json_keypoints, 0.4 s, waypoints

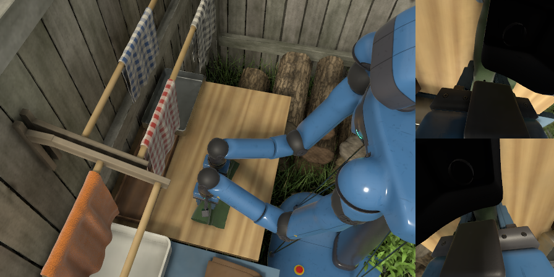R 518 22 17, 7 0 -100, 100 1 7, 48. L 521 142 19, 8 0 -100, -100 -1 -8, 46. Base. Camera 289 687 1423, 19 -50 -85, -96 -28 -5
{"right": {"points": [509.7, 22.2, 137.0, 484.4, 21.6, 14.9, 552.5, 22.1, 19.8]}, "left": {"points": [510.5, 142.4, 138.5, 487.4, 141.7, 16.1, 553.6, 142.1, 21.7]}, "base": [0.0, 0.0, 0.000]}

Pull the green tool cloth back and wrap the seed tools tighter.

{"right": {"points": [508.2, 22.3, 136.1, 485.5, 21.9, 14.1, 548.4, 22.1, 18.7]}, "left": {"points": [508.6, 142.5, 136.7, 486.3, 141.9, 14.8, 548.3, 141.9, 19.3]}, "base": [-0.2, 0.1, 0.000]}
